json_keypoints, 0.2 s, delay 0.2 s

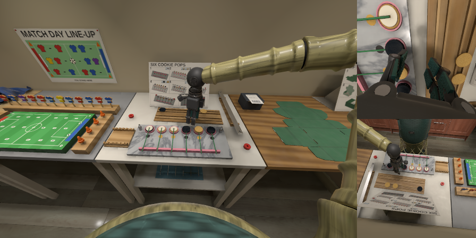R 645 -54 67, 0 0 -100, 93 -36 0, 52. Camera 134 3 502, 75 3 -66, 4 -100 0
{"arm": {"points": [644.4, -54.1, 187.4, 611.0, -40.9, 67.4, 678.1, -66.9, 67.4]}}

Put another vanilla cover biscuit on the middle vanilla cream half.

{"arm": {"points": [741.3, -115.8, 187.5, 709.5, -100.5, 67.3, 775.3, -129.7, 67.8]}}
